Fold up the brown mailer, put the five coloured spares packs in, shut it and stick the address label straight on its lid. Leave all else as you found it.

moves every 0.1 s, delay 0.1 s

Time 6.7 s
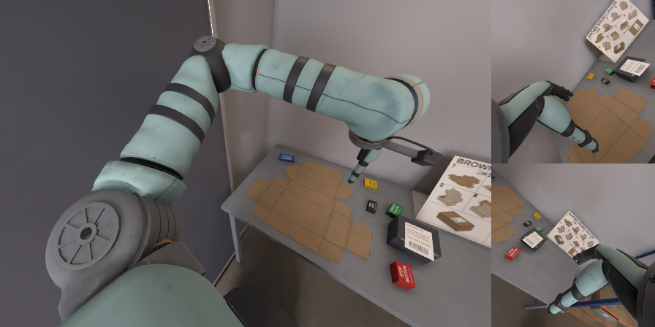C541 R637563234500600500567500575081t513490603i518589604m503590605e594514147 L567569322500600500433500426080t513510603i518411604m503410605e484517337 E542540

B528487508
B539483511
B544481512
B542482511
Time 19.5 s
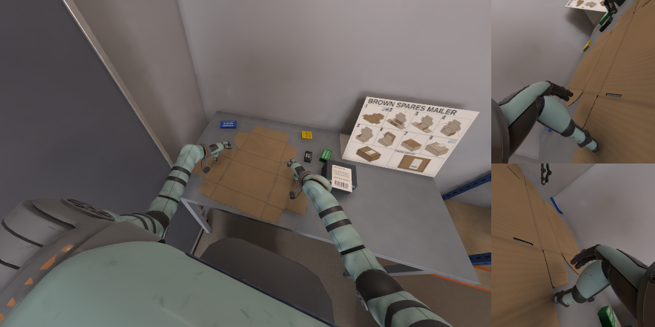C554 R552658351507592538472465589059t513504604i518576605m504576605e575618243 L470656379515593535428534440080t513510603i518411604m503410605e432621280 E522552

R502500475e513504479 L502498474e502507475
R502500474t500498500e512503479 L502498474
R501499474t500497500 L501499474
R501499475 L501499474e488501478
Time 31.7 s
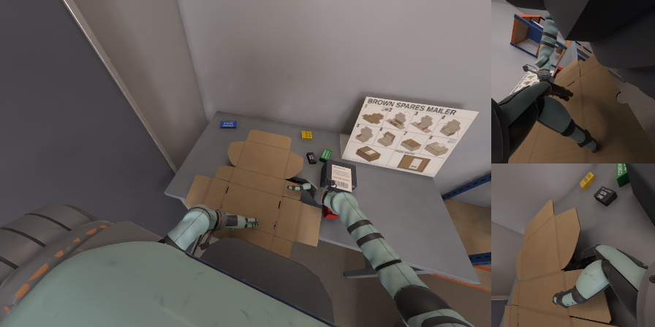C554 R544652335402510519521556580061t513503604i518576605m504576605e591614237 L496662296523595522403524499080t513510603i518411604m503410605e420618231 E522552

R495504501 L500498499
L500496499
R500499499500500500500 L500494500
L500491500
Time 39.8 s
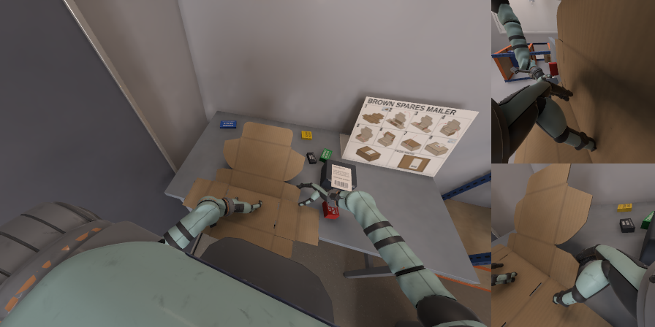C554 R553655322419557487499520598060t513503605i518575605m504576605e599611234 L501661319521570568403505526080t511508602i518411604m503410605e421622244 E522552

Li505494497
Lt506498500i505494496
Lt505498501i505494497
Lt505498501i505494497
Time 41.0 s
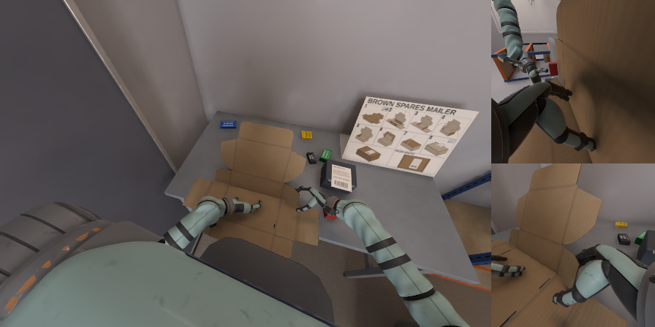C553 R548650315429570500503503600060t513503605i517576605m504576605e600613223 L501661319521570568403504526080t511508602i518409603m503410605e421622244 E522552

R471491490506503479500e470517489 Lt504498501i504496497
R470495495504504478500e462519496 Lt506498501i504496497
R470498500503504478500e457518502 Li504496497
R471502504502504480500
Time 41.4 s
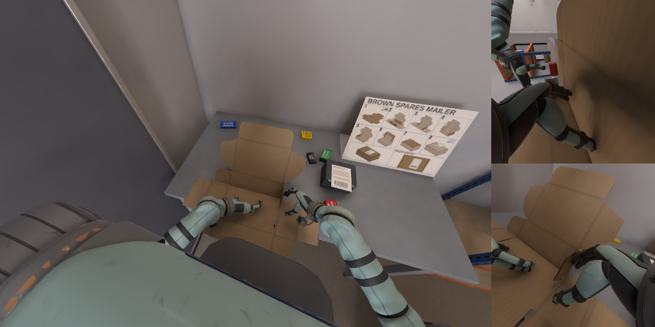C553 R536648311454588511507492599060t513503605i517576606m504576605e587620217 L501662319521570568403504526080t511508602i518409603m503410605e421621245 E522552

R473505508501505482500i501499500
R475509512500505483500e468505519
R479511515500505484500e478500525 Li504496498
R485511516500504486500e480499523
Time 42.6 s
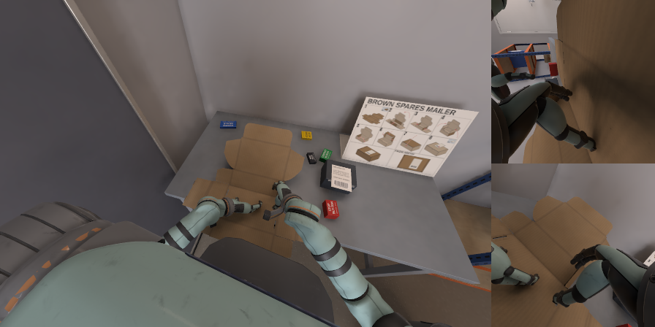C553 R526640314479597515511487598060t513503605i518575605m504576605e575623228 L501661319521570568404504526080t511508603i518409603m503410605e421621245 E522552

R502495494502498499500 L496483501492499502500t503498500i503497498
R506496480510493492500e515500476 L493484503483498504500t498501501i499500500
R511495467518489487500 L490490505476498506500t498504500i498501500
R512494462520488485500 L490493505473498506500t498504500i497501501e499501538
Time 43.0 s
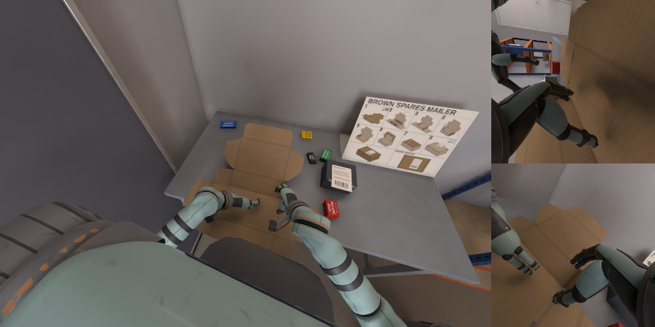C554 R529637307484596524503476597060t513503605i518576605m504576605e579623222 L498657319517582554403505523080t514507604i520410604m503410605e421622247 E522552

R510494466518489487500 L490494506471498506500t501503500e498498543
R505497480510493493500 L489494507471498507500t499501500
L488495507471498507500
R500500500500499499500 L488497508470498507500
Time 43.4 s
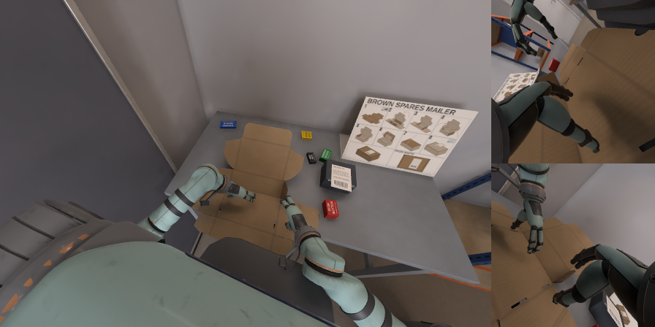C553 R532635297493591542487458590060t513503605i518576605m504576605e591619208 L493655321507598516402504518080t513511603i518411604m503410605e419621266 E522552

L489497507474498506500
L494497504485498504500
L499497500
R500498498
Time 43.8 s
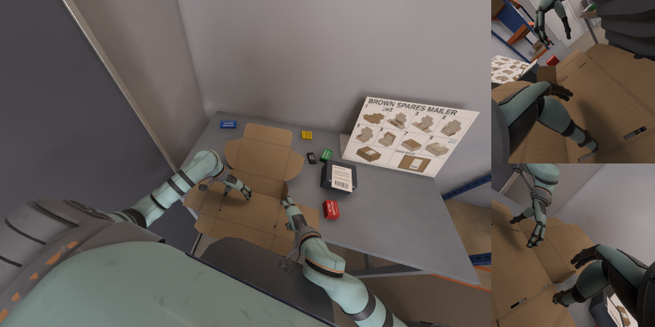C554 R532635297494591541486458590060t513503605i518576605m504576605e592619207 L490655322500599486401502515080t513510603i518411604m503410605e418616281 E522552

hold
hold
hold
L500498500e502503498
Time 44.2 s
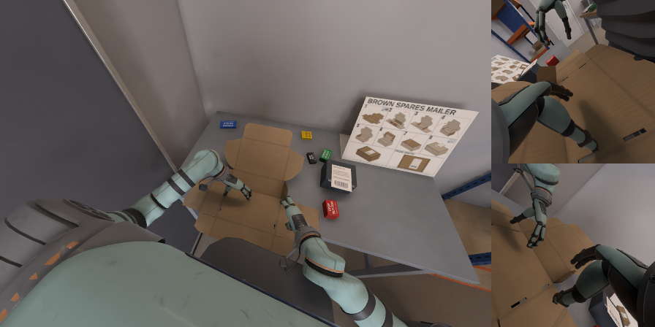C554 R532635297494591542486458590060t513503605i518576605m504576605e591619208 L490654322500599486401502515080t513510603i518411604m503410605e418616282 E522552

R500498499e500506501 Le500506500
Re499511503 Le497508503
R500498499e499516504 L500498499e495510506
Re498519505 Le494512508
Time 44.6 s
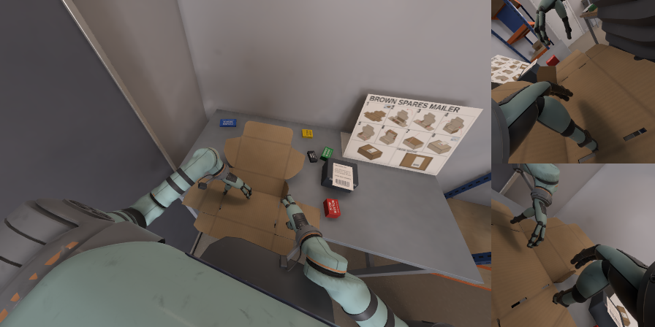C554 R532632296494591542486458590060t513503605i518576605m504576605e591618207 L489651321500599486401502514080t513510603i518411604m503410605e417615281 E522552

Re497521506 Le494513509
Re497522507 Le494513509
Re496520507 Le494512509
Re496518506 L500498499e495510508
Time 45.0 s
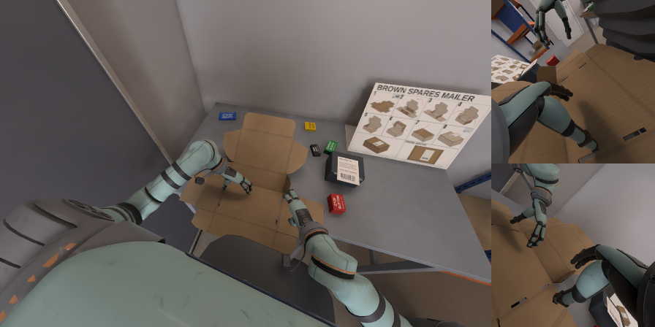C555 R531623293494591541486458590060t513503605i518576605m504576605e589618207 L488643319500599486401502514080t513510603i518411604m503410605e414612282 E522552

R500499499e497513504 L500499499e497507506
Re498507502 Le498504503
hold
hold
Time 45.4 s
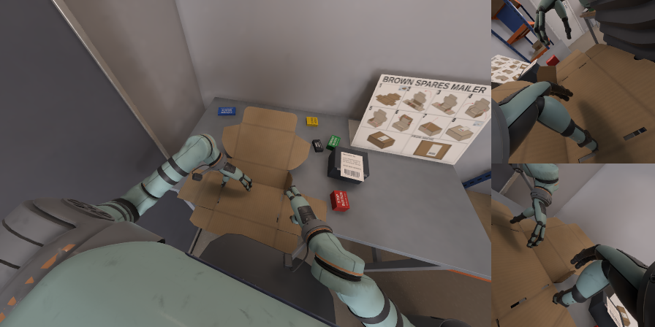C556 R530619292494591542486458590060t513503605i518576605m504576605e587620207 L487638317500599486401502514080t513510603i518411604m503410605e411611283 E522552

hold
hold
hold
R500499500
L501499500
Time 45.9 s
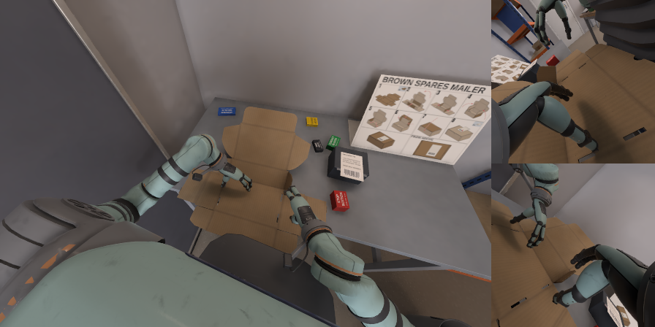C556 R530619292494591542486458590060t513503605i518576605m504576605e587620208 L488639317500599486401502515080t513510603i518411604m503410605e411611283 E522552

R501499501 L501499501 B498500500
R501499502 L501498502 B496500500
R501498502 L501498502 B496500500
R501498503 L501499503 B495500500
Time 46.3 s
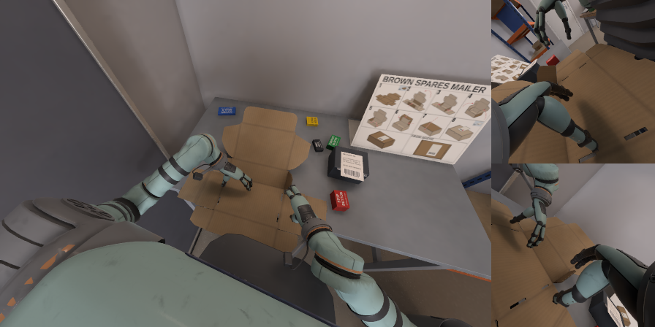C556 R530619293494591541486458590060t513503605i518576605m504576605e587620208 L488639318500599486401502515080t513510603i518411604m503410605e412611283 E522552

R502499505 L502499505 B494499500
R503499506 L503499506 B493499500
R504499506 L503499507 B492500500
R503499506 L503498507 B491500499
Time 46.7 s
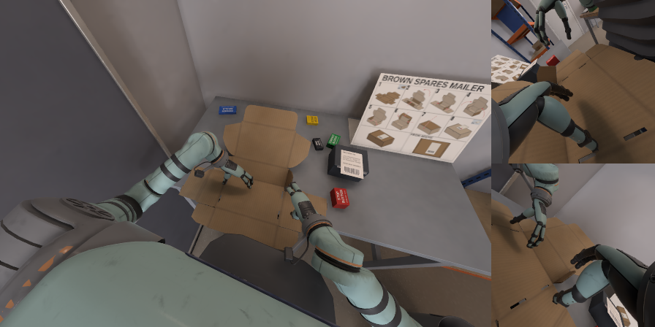C556 R531619295494591542486458590060t513503605i518576605m504576605e587620210 L489639320500599486401502515080t513510603i518411604m503410605e413611286 E522552

R502499508 L502498507 B491500499
R503499509 L503499508 B490500500
R504499510 L504499510 B489500500
R504498510 L504499510 B488499500
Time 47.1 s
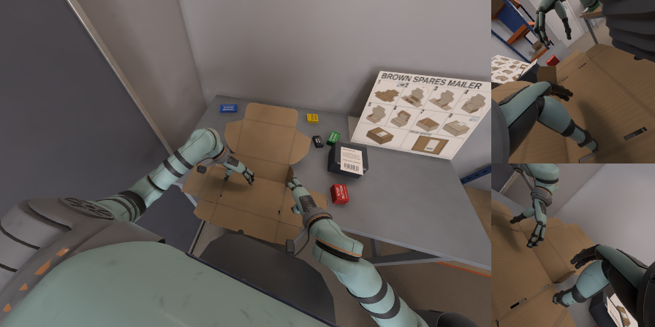C556 R533619299494591541486458590060t513503605i518576605m504576605e588619213 L490639324500599486401502515080t513510603i518411604m503410605e415610289 E522552

R504498510 L504498510 B488499500
R505499510e506496511 L504498510 B487500499
R505499511 L505499512 B486500499
R504499512 L504499513 B486499500
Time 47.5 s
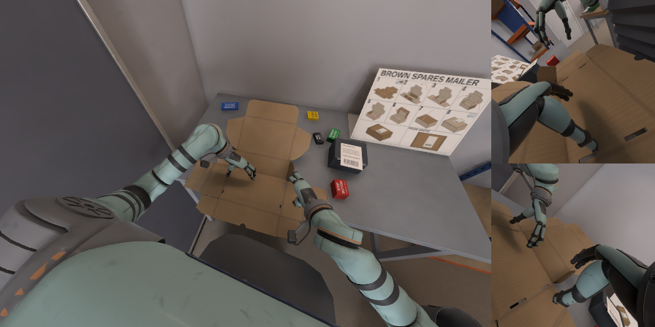C556 R534619305494591542486458590060t513503605i518576605m504576605e589618218 L492638329500599486401502515080t513510603i518411604m503410605e417609292 E522552

R504498513 L504498513e511500507 B485499500
R505499513 L505498513 B485500500
R506498513 L506498513 B485500499
R505498514 L505499514 B484500499
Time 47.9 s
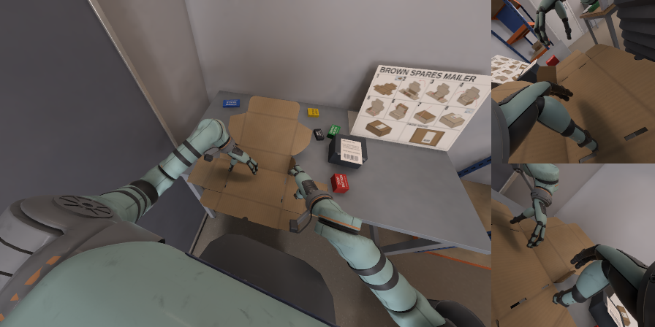C556 R536619311494591542486458590060t513503605i518576605m504576605e591617222 L494638335500599486401502515080t513510603i518411604m503410605e422608296 E522552

R505499514 L505499514 B483499500
R505499514 L505498514 B483499500
R506498514 L505498514 B483500499
R506498515 L506498514 B483500499
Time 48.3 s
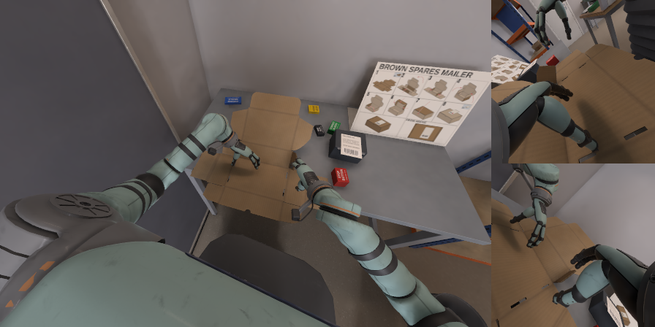C556 R539620317494591541486458590060t513503605i518576605m504576605e592615227 L496639342500599486401502515080t513510603i518411604m503410605e426607301 E522552

R505498515 L505498515 B483499500
R505499515e506493512 L505499515 B483499500
R506498515e506493513 L506499514 B483500500
R506498514 L506498514 B484500499
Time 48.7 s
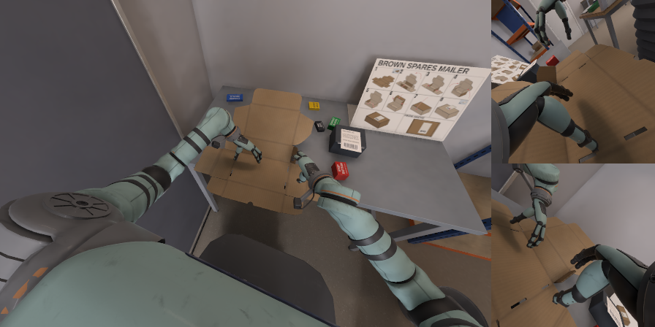C556 R541620324494591541486458590060t513503605i518576605m504576605e594613232 L498639349500599486401502515080t513510603i518411604m503410605e431604305 E522552

R505498514 L504498515 B484499499
R505499515 L505498515501499500500 B483499500
R505499514 L506498514 B483500500
R505498513501499500500 L505498513 B484500499
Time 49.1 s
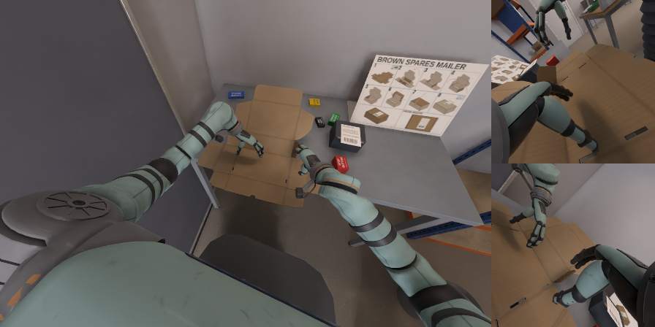C556 R543619331494591541486458590060t513503605i518576605m504576605e595610237 L501639356500599486401502514080t513510603i518411604m503410605e436601309 E522552

R505498513 L504498513 B485499499
R505498513 L505498513 B485499500
R506499513 L505498513 B485500500
R505498512 L504498512 B486500500
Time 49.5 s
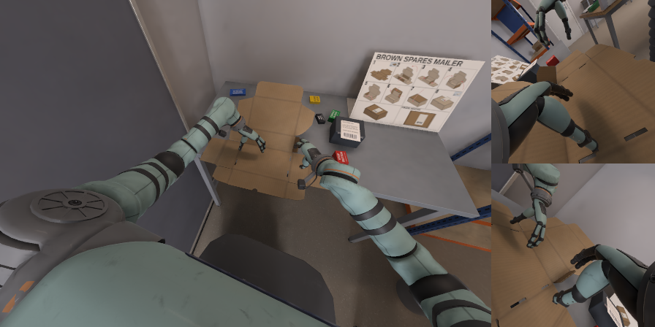C556 R546619338493591542485458589060t513503605i518576605m504576605e596608241 L503639362500599486401502514080t513510603i518411604m503410605e442598313 E522552

R503498511 L503498511 B486500500
R503498511 L504498511 B487500499
R504498511 L504498511 B488499499
R505499510 L504499510 B488499500
